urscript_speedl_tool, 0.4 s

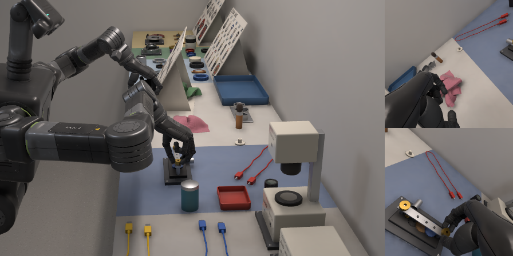R -39 666 1444, 0 100 0, 100 0 9, 11, tips 15 32 124, 24 57 125, 6 58 125, -10 40 62, -21 40 55. L -161 595 1786, 0 100 0, -99 0 -10, 22, tips 17 -21 107, 17 -72 107, 6 -43 75, -10 -40 66, -22 -39 60. Base. Camera 733, 0 37 93, 100 0 0

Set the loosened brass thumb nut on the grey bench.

speedl(in_tool([-0.001, -0.002, -0.004, -0.02, 0.01, -0.58]), a=5) # right
rq_move(255) # right
set_thumb([-0.001, 0.008, -0.003]) # right
set_index([0.001, -0.005, -0.001]) # right
set_middle([0.000, -0.003, -0.001]) # right
set_ring([0.000, 0.003, -0.009]) # right
set_little([-0.001, 0.000, -0.007]) # right
speedl(in_tool([0.000, 0.000, 0.000, 0.00, 0.00, 0.00]), a=5) # left
rq_move(196) # left
set_thumb([0.000, 0.000, 0.000]) # left
set_index([0.000, 0.000, 0.000]) # left
set_middle([0.000, 0.000, 0.000]) # left
set_ring([0.000, 0.000, 0.000]) # left
set_little([0.000, 0.000, 0.000]) # left
set_base([0.000, 0.000, 0.000])
